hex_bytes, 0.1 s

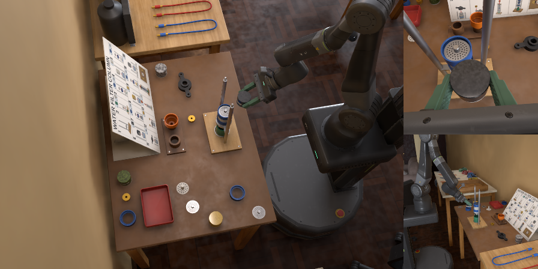R 201 1285 765, -72 68 -14, -19 0 98, 51. Base. Camera 1499, 3 90 43, 100 -3 0

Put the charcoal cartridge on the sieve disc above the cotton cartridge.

8447BB800800800800A20800800800
